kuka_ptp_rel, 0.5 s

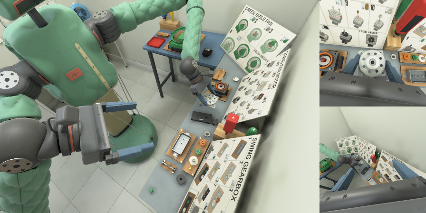R joints 59 34 -27 123 -100 79 6, 694 -61 524, 38 80 -48, 90 -43 0, 110. L joints 86 73 -105 133 -142 63 76, 663 347 144, 62 2 -79, 2 -100 0, 71. Torso joints 706. Camera 880 -113 824, -49 32 -81, 73 65 -18

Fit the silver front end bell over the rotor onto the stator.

R: PTP_REL {A1 -0.14, A2 0.05, A3 0.05, A4 -0.11, A5 0.06, A6 -0.08, A7 -0.19}
L: PTP_REL {A1 1.91, A2 13.32, A3 0.27, A4 -3.53, A5 9.91, A6 -11.92, A7 -21.56}
L: GRIP(60.9)
